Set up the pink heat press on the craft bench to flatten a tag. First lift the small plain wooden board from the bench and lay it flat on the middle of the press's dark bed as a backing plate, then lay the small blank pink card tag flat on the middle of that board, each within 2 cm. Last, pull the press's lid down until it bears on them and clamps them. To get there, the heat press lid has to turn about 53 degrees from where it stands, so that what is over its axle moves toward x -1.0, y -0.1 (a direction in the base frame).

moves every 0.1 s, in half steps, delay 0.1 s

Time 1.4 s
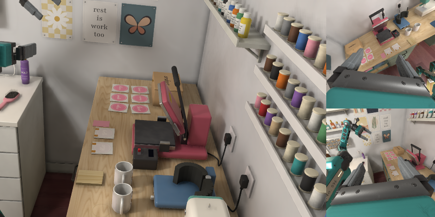C528 R417583471511520597599494490094e401641391 L404594603578561487456538418094e315617610

hold
L506504501
L516512503497498501500
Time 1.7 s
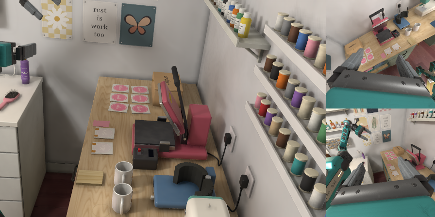C528 R417583471511520597599494490094e401641391 L404594603578561487456538418094e315617610

L534528506494494504500
L555544509493488506500
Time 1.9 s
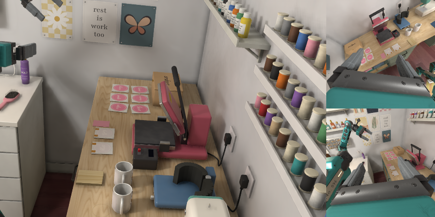C528 R417583471511520597599494490094e401640391 L407596603578561487457536417094e315617610

L569560502490486507500
L574568495489486506500
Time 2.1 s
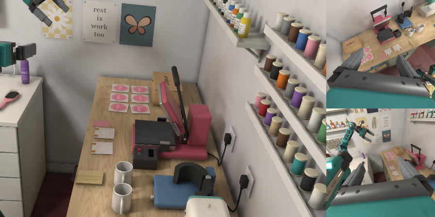C528 R417583471511520597599494490094e401640391 L414602604577563489460533414094e316616611

L576574492490484507500
L578576491490484507500e537488516
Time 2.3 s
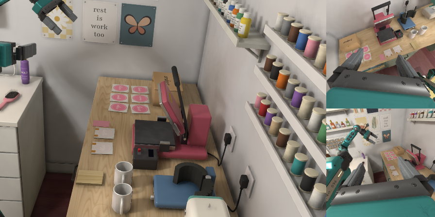C528 R417583471511520597599494490094e401640391 L422610603576565490464528411094e318614612

L577574488491484505500
L575574483491486505500
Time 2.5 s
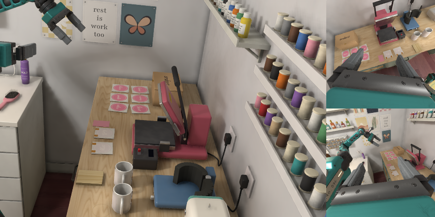C528 R417583471511520597599494490094e401641391 L431618602574566492469524408094e322612614

L573572473491486505500
L571572463491486505500
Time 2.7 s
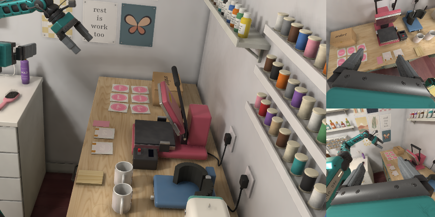C528 R417583471511520597599494490094e401641391 L439626600573568494473520406094e328611616

L566570455492488503500
L563568447492488503500
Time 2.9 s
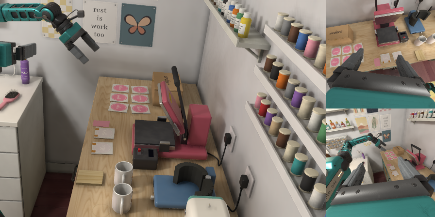C528 R417583471511520597599494490094e401640391 L447634595572569495478516404094e335609618

L558566438494488504500
L552566431495490502500
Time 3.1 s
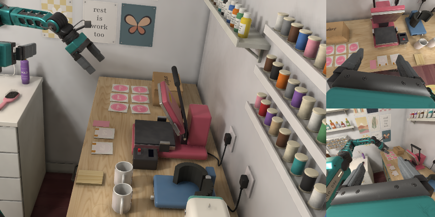C528 R417583471511520597599494490094e401641391 L454642589571570496482513403094e344609619

L543562427495490502500
L536560422495490502500
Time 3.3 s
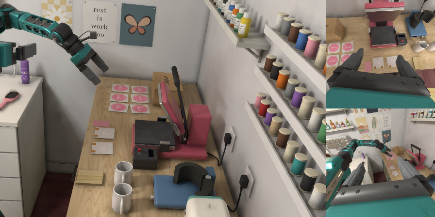C528 R417583471511520597599494490094e401641391 L459649581571571498485511402094e354610619

L532558418495492502500
L524558415495492502500e586520479
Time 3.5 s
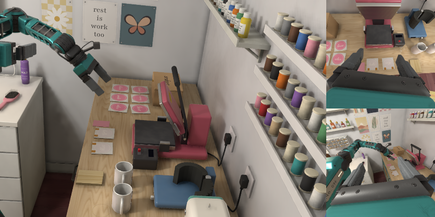C528 R417583471511520597599494490094e401640391 L463656572570571499489509401094e364612618

L514558412495492502500e585518472
L506556411495492502500e581526466
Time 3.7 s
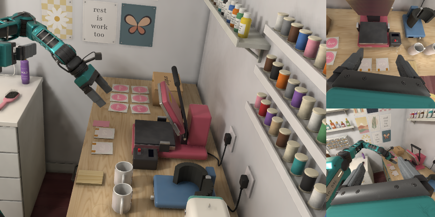C528 R417583471511520597599494490094e401640391 L465662563570572499492507401094e373615616

L498556410497494503500
L491558411497494501500
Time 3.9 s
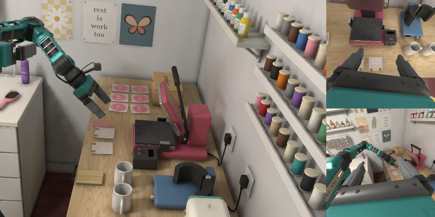C528 R417583471511520597599494490094e401641391 L466669553569573500495505400094e382617612

L481558413496494500500
L472558415495494502500
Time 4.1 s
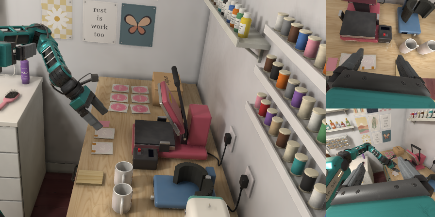C528 R417583471511520597599494490094e401640391 L464675543569573501497504400094e390622607

L463562420497494503500e549544449
L456564426497494501500
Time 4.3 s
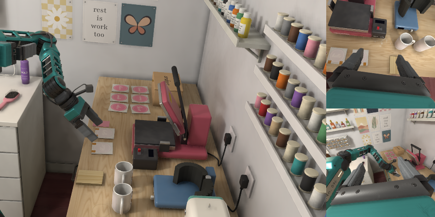C528 R417583471511520597599494490094e401640391 L461682533568573501499502400094e396627602

L463566431497494501500
L479572429497496503500e537550435
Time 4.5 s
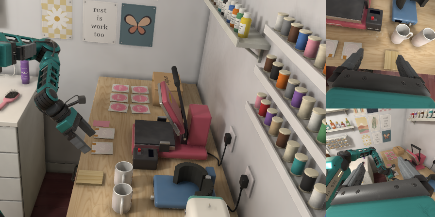C528 R417583471511520597599494490094e401640391 L456689525568573502502502400094e401633596

L492568438497496501500e547518433
L501558452e546496439
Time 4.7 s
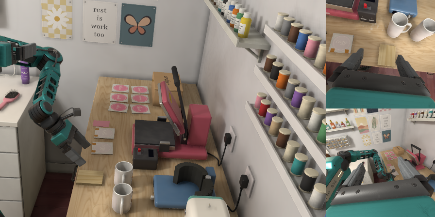C528 R417583471511520597599494490094e401641391 L454698517567574503503500400094e405639589

L506546467e534492454
L505534483499500502500e520494469
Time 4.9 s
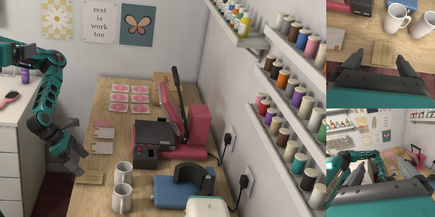C528 R417583471511520597599494490094e401640391 L454704513567574503504500400094e410638582

L503520493e511496485
Le504498495
